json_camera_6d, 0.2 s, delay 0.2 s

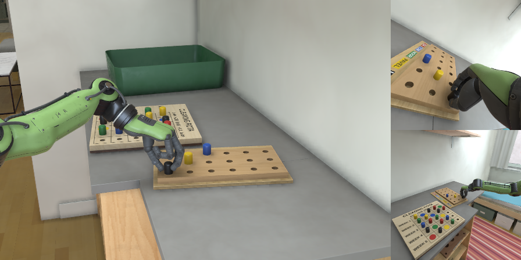R -67 82 1076, 24 92 30, 96 -17 -24, 17, tips 15 31 124, 24 63 125, 6 63 125, -10 40 66. Base. Camera 1299, -1 -94 -35
{"arm": {"position": [-0.067, 0.082, 1.076], "rotation": [0.168, -0.344, 0.924, 0.957, -0.167, -0.236], "gripper": 0.017, "thumb": [0.015, 0.031, 0.124], "index": [0.024, 0.063, 0.125], "middle": [0.006, 0.063, 0.125], "ring": [-0.010, 0.040, 0.066]}, "base": [0.000, 0.000, 0.000]}

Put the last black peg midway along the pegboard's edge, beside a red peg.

{"arm": {"position": [-0.067, 0.079, 1.075], "rotation": [0.185, -0.343, 0.921, 0.955, -0.159, -0.251], "gripper": 0.001, "thumb": [0.016, 0.042, 0.121], "index": [0.023, 0.057, 0.123], "middle": [0.006, 0.058, 0.123], "ring": [-0.010, 0.040, 0.061]}, "base": [0.000, 0.000, 0.000]}
